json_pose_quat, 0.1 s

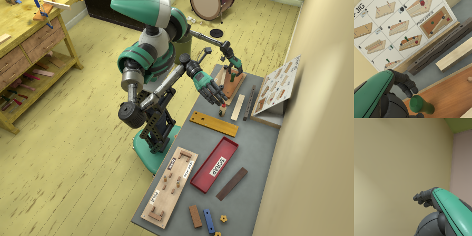R 479 -297 611, 81 -14 -57, 32 -71 63, 96, tips 15 -12 123, 21 106 124, 4 106 125, -13 107 122, -28 104 102. L 415 397 116, -1 -1 -100, -100 -3 1, 37, tips 15 -20 124, 24 -73 125, 7 -73 125, -10 -42 58, -22 -41 52. Base. Camera 593 -984 1375, -25 54 -81, 91 42 0
{"right": {"position": [0.479, -0.297, 0.611], "rotation": [0.232, 0.833, 0.302, 0.402], "gripper": 0.096, "thumb": [0.015, -0.012, 0.123], "index": [0.021, 0.106, 0.124], "middle": [0.004, 0.106, 0.125], "ring": [-0.013, 0.107, 0.122], "little": [-0.028, 0.104, 0.102]}, "left": {"position": [0.415, 0.397, 0.116], "rotation": [0.006, 0.716, -0.698, 0.000], "gripper": 0.037, "thumb": [0.015, -0.020, 0.124], "index": [0.024, -0.073, 0.125], "middle": [0.007, -0.073, 0.125], "ring": [-0.010, -0.042, 0.058], "little": [-0.022, -0.041, 0.052]}, "base": [0.000, 0.000, 0.000]}

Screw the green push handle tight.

{"right": {"position": [0.479, -0.297, 0.610]}, "left": {"position": [0.416, 0.397, 0.116], "rotation": [0.005, 0.824, -0.567, -0.003], "gripper": 0.039, "thumb": [0.015, -0.018, 0.124], "index": [0.023, -0.073, 0.125], "middle": [0.007, -0.074, 0.125], "ring": [-0.010, -0.041, 0.063], "little": [-0.021, -0.040, 0.056]}}
